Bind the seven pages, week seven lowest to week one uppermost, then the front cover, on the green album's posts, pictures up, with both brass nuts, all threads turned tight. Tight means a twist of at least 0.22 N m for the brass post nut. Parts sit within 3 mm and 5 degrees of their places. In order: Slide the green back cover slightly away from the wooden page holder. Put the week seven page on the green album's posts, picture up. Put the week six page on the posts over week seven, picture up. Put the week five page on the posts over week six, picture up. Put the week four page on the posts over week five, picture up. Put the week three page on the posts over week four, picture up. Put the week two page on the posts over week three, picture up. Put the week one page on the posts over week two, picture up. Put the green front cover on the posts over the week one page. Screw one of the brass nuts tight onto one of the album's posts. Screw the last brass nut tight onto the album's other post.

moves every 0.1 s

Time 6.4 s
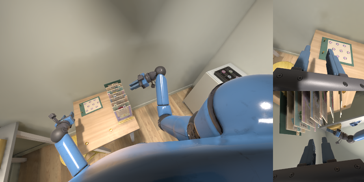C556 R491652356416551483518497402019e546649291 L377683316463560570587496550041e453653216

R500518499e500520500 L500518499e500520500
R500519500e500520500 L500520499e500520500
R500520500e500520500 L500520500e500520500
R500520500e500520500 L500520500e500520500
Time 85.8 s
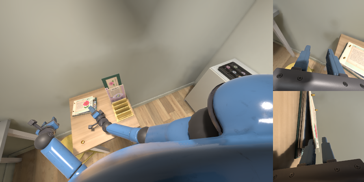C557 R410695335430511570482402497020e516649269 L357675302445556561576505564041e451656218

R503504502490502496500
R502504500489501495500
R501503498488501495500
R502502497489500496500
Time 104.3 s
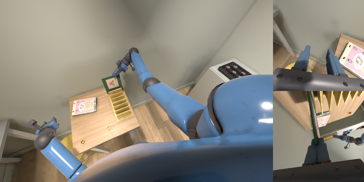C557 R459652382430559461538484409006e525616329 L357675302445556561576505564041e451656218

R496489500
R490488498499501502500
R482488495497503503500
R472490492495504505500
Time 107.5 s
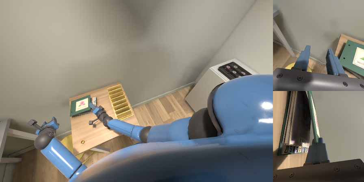C557 R410690340426511566481402496003e520650271 L357675302445556561576505564041e451656218

hold
hold
R500498500500501500500
R501498501500502501500
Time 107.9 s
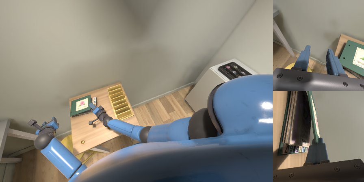C557 R410690340427511567481402496003e519650271 L357675302445556561576505564041e451656218

R502499501501503501500
R503499501501503501500
R502499501500503501500
R501500501500502501500
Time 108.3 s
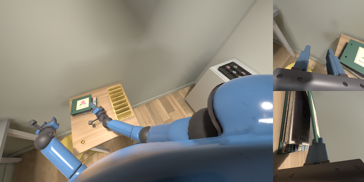C557 R411690341430510570482402497003e519650270 L357675302445556561576505564041e451656218

hold
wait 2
R501500500
R501501500
R501502500
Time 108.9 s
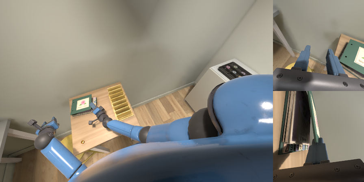C557 R411691341430510570482402497003e518650271 L357675302445556561576505564041e451656218

R500502500
R500502500
R500502500
R500502500
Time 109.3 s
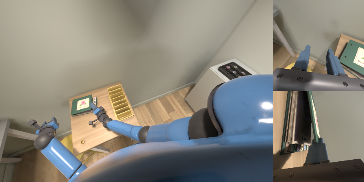C557 R411692341430510571483402497003e517649271 L357675302445556561576505564041e451656218

R500503499
R501503499
R500503500
R500502500
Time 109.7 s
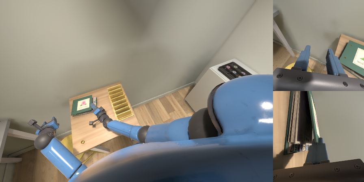C557 R411693341430510570483402496003e516649271 L357675302445556561576505564041e451656218

hold
hold
R500499500500500500529
hold
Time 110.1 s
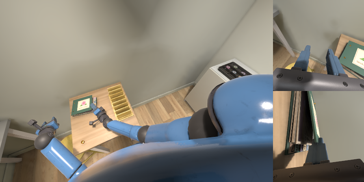C557 R411694341430510571482402497003e516649271 L357675302445556561576505564041e451656218

hold
hold
hold
hold
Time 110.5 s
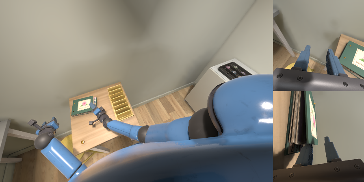C557 R411693341430510571482402497032e516649271 L357675302445556561576505564041e451656218

R500499500499499500500 L503501498500500499500
R499499499499496499500 L508503495498500497500
R497497499498492498500 L518507490494501494500
R495494498496487496500 L530511484489502490500
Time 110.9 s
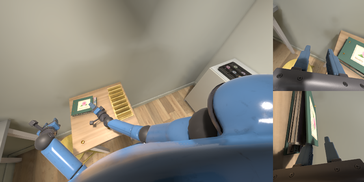C557 R410693341426513566481402497032e519650271 L361676300448562559577504564041e453656216

R495495498496486495500 L533512483488503489500
R498497498497490495500 L526509486491502492500
R498498497498492496500 L519508489492502493500
R497498497498493496500 L517507490493502493500
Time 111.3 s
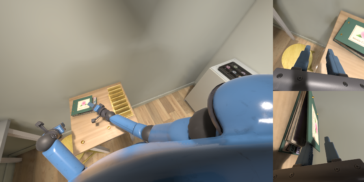C557 R408691340417521551474403499032e522651272 L372681293459576550580503560041e455655213

R499500500498494495500 L517506490493501494500
R500500501498495494500 L518507489493501494500
R500501500496493490500 L527510485489503491500
R501506502494491484500 L542516476482504485500
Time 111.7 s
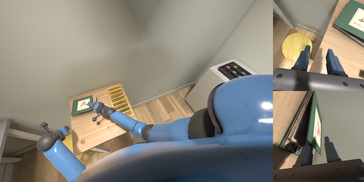C557 R408692340415532542464407500032e523651274 L382684287469586540582503558041e457655212

R502509504493491480500 L550519471477505482500
R502510504493490479500 L549520471476505482500
R500509503492489479500 L540519476479505485500
R500508501490488479500 L528519483484504489500
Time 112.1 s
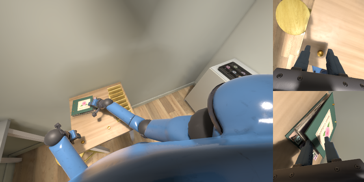C557 R409696342425561524437422502032e516647281 L402693275493599510586501551041e456655211

R500506500490489481500 L516520490490502493500
R502503500491490484500 L506521495
R505499500493492488500 L502520498499500499500
R506495500495495492500 L501518499
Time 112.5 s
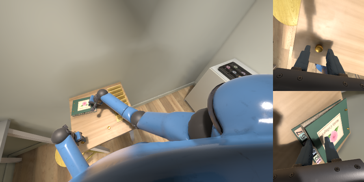C557 R410697342440580504420440501032e507639290 L406702272500600500587500550041e456655210

R504493500 L501514500
R499491501499499501500 L501509500
R490493501499499505500 L500504500500500500500
R480495502500499509500
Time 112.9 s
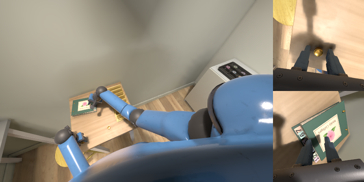C557 R410694342440580500420440501032e506638292 L406707272500600500587500550041e456655210

R477500503500500510500
R480504504500501509500 L500500500
R487506504500501506500
R495508502
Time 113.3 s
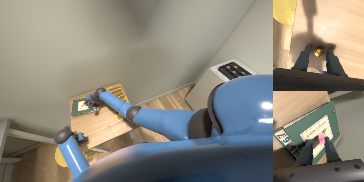C557 R401696344430571500429430501032e502633295 L406707272500600500587500550041e456655210

R500507501
R501507500
R501509500500500500500
R501509500
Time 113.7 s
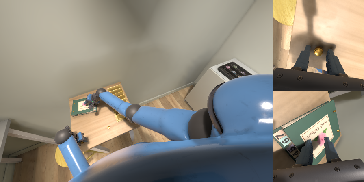C557 R400697345429570501430429500031e500632297 L406707272500600500587500550041e455655210

R501509500
hold
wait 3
L498501502
L498501503
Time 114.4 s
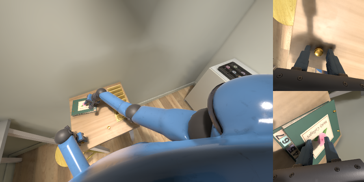C557 R400697345429570501430429500031e500632297 L406707273500600500587500550041e455655210

hold
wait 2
L499501501500500500460
L499501501500500500460
L499501501500500499460
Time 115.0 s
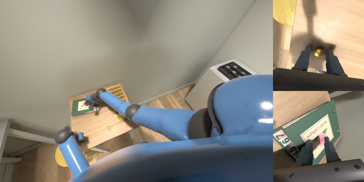C557 R400697345429570501430429500031e500632297 L406707273499600500587500550033e455655211

L499500501500500499467
hold
hold
L499499501
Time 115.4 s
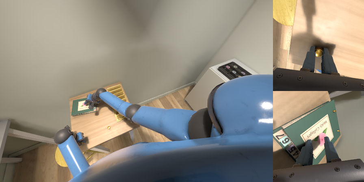C557 R400697345429570501430429500031e500632297 L405707273500600501587500550019e455655211

L499496501
L499491502
L499485502
L497481504
